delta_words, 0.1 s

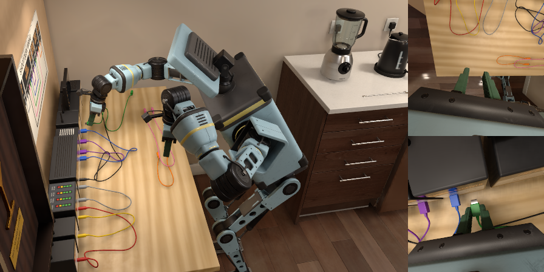R -492 1125 1606, -34 94 -8, -22 0 98, 19. L -86 863 1084, -14 99 0, 0 0 100, 31. Base. Camera 1184, 3 59 80, 100 -5 0

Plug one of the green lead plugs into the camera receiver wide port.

R left 4 down 4 tipaway 0 close 9 L right 0 B500500500
